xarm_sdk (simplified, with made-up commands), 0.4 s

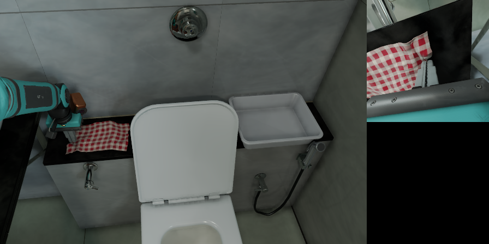R 768 -315 589, 5 -3 -100, 42 91 -1, 2. Camera -58 -315 1464, 59 -34 -73, -48 -87 2
arm.set_servo_cartesian([768.3, -314.9, 588.6, -179.6, 3.1, 154.9])
arm.set_gripper_position(13)

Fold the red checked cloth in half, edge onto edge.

arm.set_servo_cartesian([767.1, -318.0, 629.0, -179.7, 3.2, 154.9])
arm.set_gripper_position(2)
